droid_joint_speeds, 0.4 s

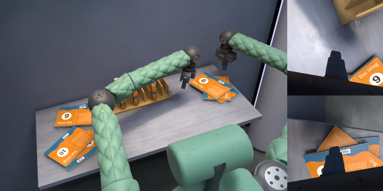R joints 107 61 -101 86 94 -94 -87, 835 -544 103, 3 -5 -100, -93 -36 -1, 0. L joints 99 1 -87 80 91 -100 -48, 761 -249 118, 10 13 -99, 80 -59 0, 0. Torso joints 454. Base. Camera -277 253 1067, 73 -19 -66, -32 -95 -8

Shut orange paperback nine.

[0.00, 0.00, 0.00, 0.01, 0.00, 0.01, 0.00, 1.00, -0.08, -0.33, 0.05, -0.46, 0.12, 0.04, 1.53, 1.00, 0.005, 0.000, 0.000, -0.002]
